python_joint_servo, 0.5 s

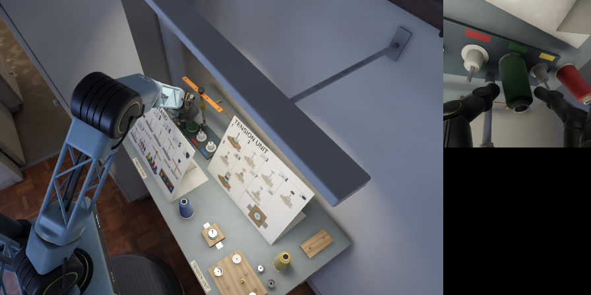R joints -20 39 22 104 -18 15 -68, 659 485 921, 25 35 -90, -51 84 19, 56, tips 0 -41 176, 30 125 157, 0 39 178, -30 124 157. Torso joints 491. Base. Camera 419 -375 1982, 23 51 -83, 90 -44 -2
arm.servo_j([-0.342, 0.680, 0.383, 1.822, -0.319, 0.262, -1.191])
arm.gripper.move(0.056)
arm.move_thumb(0.000, -0.041, 0.176)
arm.move_index(0.030, 0.125, 0.157)
arm.move_middle(0.000, 0.039, 0.178)
arm.move_ring(-0.030, 0.124, 0.157)
torso.move(0.491)
base.move(0.000, 0.000, 0.000)

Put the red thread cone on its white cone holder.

arm.servo_j([-0.182, 0.666, 0.557, 1.827, -0.314, 0.334, -1.339])
arm.gripper.move(0.057)
arm.move_middle(0.000, 0.039, 0.177)
arm.move_ring(-0.030, 0.125, 0.157)
